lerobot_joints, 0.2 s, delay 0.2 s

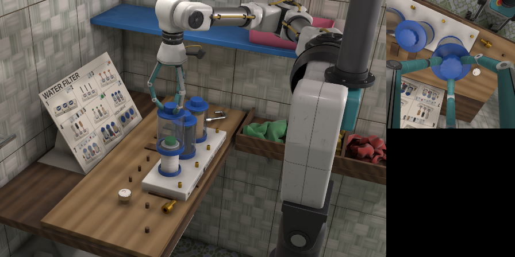R joints 80 70 -73 129 92 -98 -24, 453 -309 1059, 0 1 -100, 13 99 1, 36, tips 0 -24 198, 22 13 199, -21 12 199. Torso joints 430. Base. Camera -25 841 1702, 29 -82 -50, -93 -36 5
{"j1.pos": 80.5, "j2.pos": 69.9, "j3.pos": -72.9, "j4.pos": 128.7, "j5.pos": 92.3, "j6.pos": -98.0, "j7.pos": -23.9, "grip.pos": 21, "thumb_x.pos": 0.0, "thumb_y.pos": -24.0, "thumb_z.pos": 198.3, "index_x.pos": 22.1, "index_y.pos": 13.5, "index_z.pos": 198.9, "middle_x.pos": -20.5, "middle_y.pos": 12.4, "middle_z.pos": 199.0, "t1.pos": 430.2, "forward.pos": 0.0, "left.pos": 0.0, "turn_left.pos": 0.0}

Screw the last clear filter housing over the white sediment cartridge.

{"j1.pos": 72.9, "j2.pos": 70.5, "j3.pos": -76.5, "j4.pos": 129.0, "j5.pos": 83.4, "j6.pos": -90.7, "j7.pos": -24.6, "grip.pos": 12, "thumb_x.pos": 0.0, "thumb_y.pos": 2.8, "thumb_z.pos": 189.4, "index_x.pos": -11.8, "index_y.pos": -7.5, "index_z.pos": 183.9, "middle_x.pos": 14.1, "middle_y.pos": -8.6, "middle_z.pos": 184.1, "t1.pos": 430.3, "forward.pos": 0.0, "left.pos": 0.1, "turn_left.pos": 0.0}
